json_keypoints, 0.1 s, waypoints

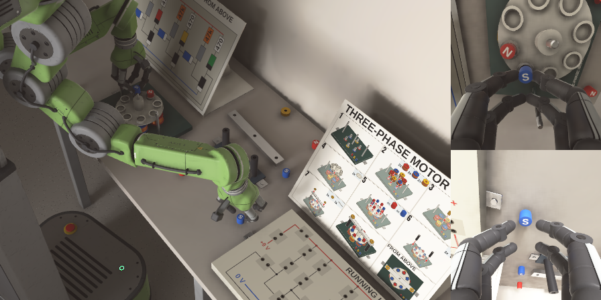R 264 -532 822, 30 2 -96, -6 100 0, 27, tips 19 -21 147, 18 22 147, -18 21 146, -18 -22 146. L 390 -35 860, 0 0 -100, -98 18 0, 15, tips 18 15 147, 18 -16 147, -18 -6 144, -18 7 144. Base. Camera -427 -1011 2005, 52 40 -75, 62 -79 0
{"right": {"points": [228.8, -533.7, 936.2, 265.6, -555.2, 821.6, 262.8, -508.2, 821.6], "thumb": [18.7, -21.3, 146.6], "index": [18.4, 21.8, 146.6], "middle": [-18.4, 21.4, 146.3], "ring": [-18.4, -21.5, 146.5]}, "left": {"points": [389.6, -35.6, 980.4, 372.7, -32.0, 860.4, 406.9, -38.3, 860.4], "thumb": [18.3, 14.6, 146.7], "index": [18.4, -16.1, 147.0], "middle": [-18.4, -6.2, 143.5], "ring": [-18.4, 7.2, 144.0]}, "base": [0.0, 0.0, 0.000]}

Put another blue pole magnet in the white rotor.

{"right": {"points": [228.2, -533.1, 927.4, 265.6, -554.4, 813.0, 262.8, -507.4, 813.0], "thumb": [18.7, -21.4, 146.6], "index": [18.4, 21.8, 146.0], "middle": [-18.4, 21.6, 146.2], "ring": [-18.4, -21.7, 146.4]}, "left": {"points": [391.1, -34.6, 977.2, 381.6, -32.5, 857.2, 401.3, -36.3, 857.3], "thumb": [18.3, 6.5, 143.8], "index": [18.4, -3.9, 142.8], "middle": [-18.4, -3.5, 142.3], "ring": [-18.4, 4.7, 142.8]}, "base": [-0.5, 0.5, 0.000]}
